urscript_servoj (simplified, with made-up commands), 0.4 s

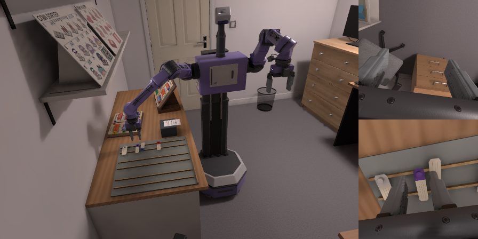R joints 117 20 -55 89 72 -60 -72, 345 -638 74, 0 0 -100, 1 100 0, 38. L joints 144 -4 15 54 30 -109 49, 589 139 410, 0 0 -100, 0 100 0, 94. Torso joints 739. Base. Camera 1563 -453 884, -86 7 -51, 13 99 -8
right: servoj([2.0460, 0.3473, -0.9650, 1.5578, 1.2501, -1.0398, -1.2539])
right: rq_move(152)
left: servoj([2.5085, -0.0708, 0.2554, 0.9430, 0.5193, -1.9069, 0.8621])
left: rq_move(0)
set_torso([0.739])
set_base([0.000, 0.000, 0.0000])

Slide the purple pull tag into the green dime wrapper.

right: servoj([2.0028, 0.3659, -0.9338, 1.5321, 1.2647, -1.0149, -1.2554])
right: rq_move(187)
left: servoj([2.5053, -0.0721, 0.2562, 0.9347, 0.5225, -1.9144, 0.8665])
set_torso([0.738])
set_base([0.000, 0.000, -0.0003])
